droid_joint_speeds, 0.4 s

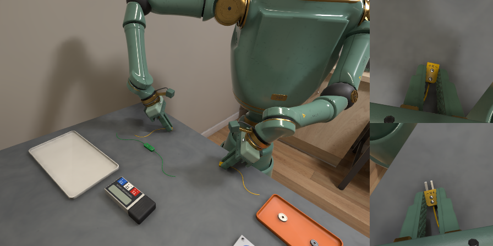R joints 11 95 -58 106 138 -45 -101, 235 -420 17, -2 50 -87, 100 6 1, 15. L joints 47 -16 -59 57 72 -83 -22, 405 -209 17, -9 -49 -87, -98 18 0, 15. Torso joints 366. Camera 861 -330 459, -83 -4 -56, -8 99 6

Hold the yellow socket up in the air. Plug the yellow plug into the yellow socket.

[0.03, 0.12, 0.06, 0.14, 0.00, -0.04, 0.13, 1.00, 0.03, 0.04, 0.02, 0.20, 0.06, -0.17, 0.19, 1.00, 0.000]
